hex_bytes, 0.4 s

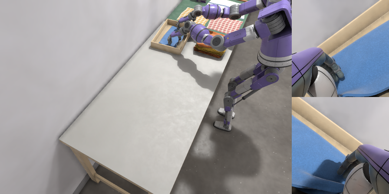R 316 1048 1618, -1 100 1, -91 -1 41, 43, tips 15 18 124, 21 75 125, 4 76 125, -12 76 121. L 235 1049 1429, -1 100 1, 91 2 -42, 42, tips 15 -18 124, 21 -75 126, 4 -75 125, -12 -76 122. Base. Camera 1091, 0 78 63, 100 0 0

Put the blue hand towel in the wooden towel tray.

8008197D585B80A7FF8E28008008008008008008008008008008008008027E77D97B37F68008FE800800800800800800800800800800800800800800800
